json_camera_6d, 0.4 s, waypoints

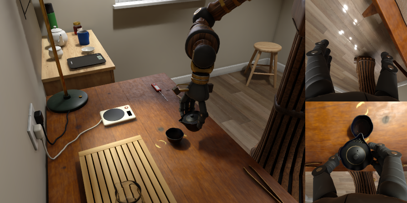R 150 60 858, -8 89 45, -37 -44 82, 73, tips 0 -47 145, 23 37 146, 0 44 146, -23 37 146. L 666 355 401, 3 84 55, -92 -19 34, 126, tips 0 76 145, 23 -74 147, 0 -74 147, -23 -74 147. Camera 628, -3 -84 -54
{"right": {"position": [0.150, 0.060, 0.858], "rotation": [-0.927, 0.102, -0.361, -0.367, -0.440, 0.819], "gripper": 0.073, "thumb": [0.000, -0.047, 0.145], "index": [0.023, 0.037, 0.146], "middle": [0.000, 0.044, 0.146], "ring": [-0.023, 0.037, 0.146]}, "left": {"position": [0.666, 0.355, 0.401], "rotation": [-0.393, 0.510, -0.765, -0.919, -0.194, 0.343], "gripper": 0.126, "thumb": [0.000, 0.076, 0.145], "index": [0.023, -0.074, 0.147], "middle": [0.000, -0.074, 0.147], "ring": [-0.023, -0.074, 0.147]}}

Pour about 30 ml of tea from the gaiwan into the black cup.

{"right": {"position": [0.150, 0.063, 0.860], "rotation": [-0.930, 0.135, -0.341, -0.364, -0.434, 0.824], "gripper": 0.058, "thumb": [0.000, -0.023, 0.142], "index": [0.023, 0.024, 0.144], "middle": [0.000, 0.031, 0.145], "ring": [-0.023, 0.024, 0.144]}, "left": {"position": [0.666, 0.355, 0.401], "rotation": [-0.393, 0.510, -0.765, -0.919, -0.194, 0.343], "gripper": 0.126, "thumb": [0.000, 0.076, 0.145], "index": [0.023, -0.074, 0.147], "middle": [0.000, -0.074, 0.147], "ring": [-0.023, -0.074, 0.147]}}
